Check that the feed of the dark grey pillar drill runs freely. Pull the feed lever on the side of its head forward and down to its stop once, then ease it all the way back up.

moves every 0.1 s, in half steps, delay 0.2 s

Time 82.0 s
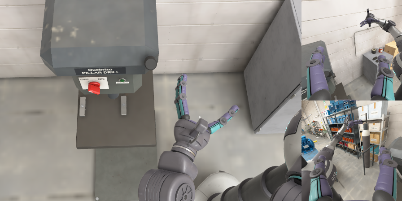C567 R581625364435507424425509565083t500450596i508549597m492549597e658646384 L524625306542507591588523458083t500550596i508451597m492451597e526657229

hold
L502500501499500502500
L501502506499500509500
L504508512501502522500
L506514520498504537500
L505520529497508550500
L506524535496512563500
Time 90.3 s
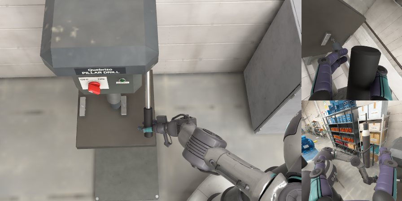C567 R581625363435507424425509565083t500450596i508549597m492549597e658646384 L498768342422559524440444443015t500514596i508488597m492488597e535695303

L503508514503498499500
L503508514503498499500
L504506512503498499500
L505508515t500496499
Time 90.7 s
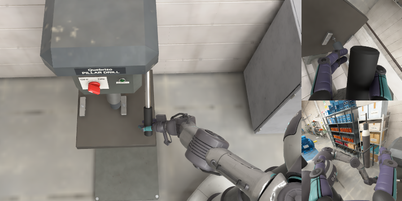C567 R581625363435507424425509565083t500450596i508549597m492549597e658646384 L498770343423559524440446441013t500512596i508488597m492488597e537697303

L502500501
L502498501
hold
hold
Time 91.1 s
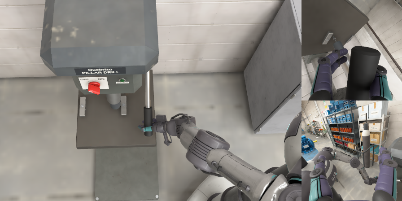C567 R581625363435507424425509565083t500450596i508549597m492549597e658646384 L498769343424560525440447440013t500513596i508488597m492488597e537698303

hold
hold
L508486495492502505500
L509470482484504511500t500497500e486460515
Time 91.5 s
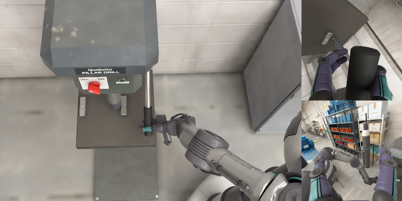C567 R581625363435507424425509565083t500450596i508549597m492549597e658646384 L498769343423559524440447440012t500512596i508488597m492488597e536697303

L507454469479506515500
L508442460476508516500
L507432459473510514500
L507428462471512512500t500497499i500498500m500498500
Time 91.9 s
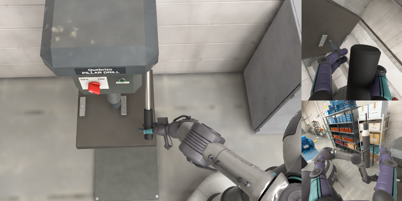C567 R581625363435507424425509565083t500450596i508549597m492549597e658646384 L498762337420557521442437449014t500513596i508488597m492488597e533690304

L507422467473514514500t500497499
L506420471471514512500
L506418475471514512500t500501499i500496500m500496500e496420495
L507416481469516511500t500499499i500499500m500499500
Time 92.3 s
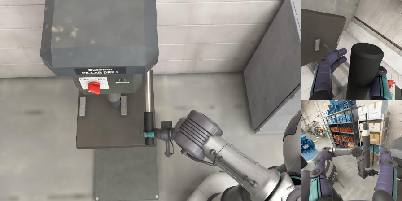C567 R581625363435507424425509565083t500450596i508549597m492549597e658646384 L498747328418554519443424468016t500514596i508487597m492487597e528673304

L507414488470518510500t500502499i500496500m500496500
L507414493471518508500t500499499i500498500m500498500
L507412500470520507500t500502499i500495500m500495500
L506412506468520506500i500498500m500498500
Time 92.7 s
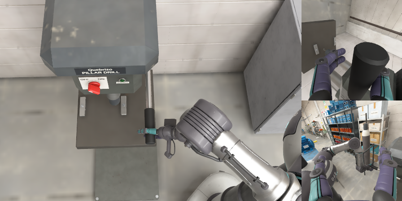C567 R581625364435507424425509565083t500450596i508549597m492549597e658646384 L499729324417553518445417492023t500519596i508484597m492484597e528655303

L506412513469520504500t500503500i500495500m500495500e541418481
L505412518470520502500t500501500i500497500m500497500e545422477
L504414524469522500500t500504500i500494500m500494500
L506416528469522497500t500506500i500492500m500492500
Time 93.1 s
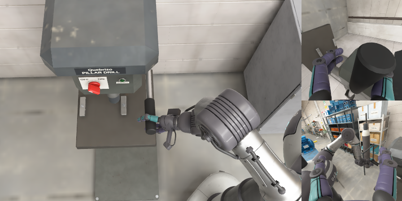C567 R581625364435507424425509565083t500450596i508549597m492549597e658646384 L499711325419555518447417518032t500524596i508480597m492480597e535637300

L509416527472520496500t500508500i500491500m500491500
L512414526474518496500t500507500e561452482
L514416523477516495500e548462476
L515422521480516494500e531470470
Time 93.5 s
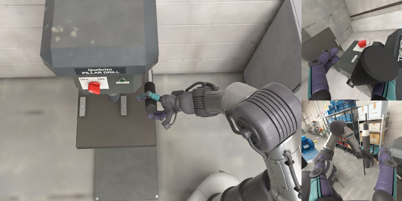C567 R581625364435507424425509565083t500450596i508549597m492549597e658646384 L500694331423562517449425543049t500533596i508472597m492472597e547623296

L516430520482514496500t500497501e511480467
L515438517484512495500t500495501
L515448514486508496500t500494501
L510458514489506495500t500493500
